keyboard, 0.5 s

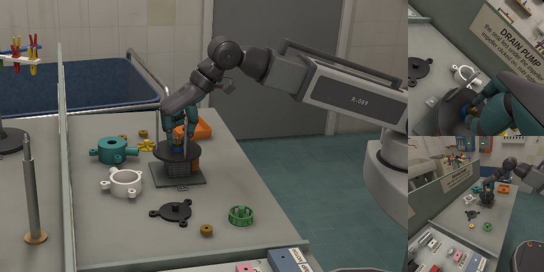R -41 575 1210, 0 100 -1, -95 0 -30, 3, tips 15 31 122, 16 66 123, 7 33 74, -8 29 67, -18 31 59. Base. Camera 667, 2 42 91, 100 -4 0

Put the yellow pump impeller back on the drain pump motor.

> r1 w1 z9 thumb 0 -8 0 index 0 5 0 middle -1 2 7 ring 0 0 6 little 0 1 3
